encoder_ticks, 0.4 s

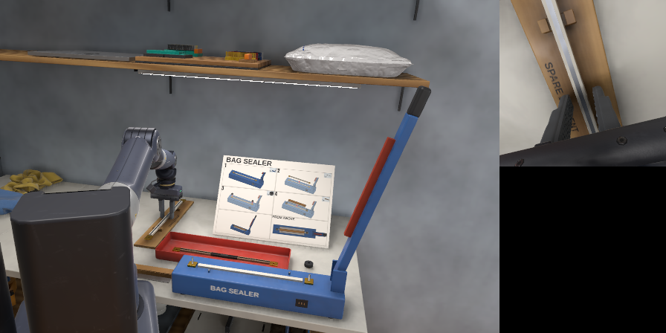R joints 17 79 30 0 71 11, 689 -191 32, -1 0 -100, 47 88 -1, 28. Torso joints 542. Base. Camera -655 -75 685, 90 -30 -32, -30 -95 5
2240,2947,2393,2046,2860,2177,28,542,0,0,2048

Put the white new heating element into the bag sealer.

2240,2947,2392,2046,2861,2176,0,542,0,0,2048
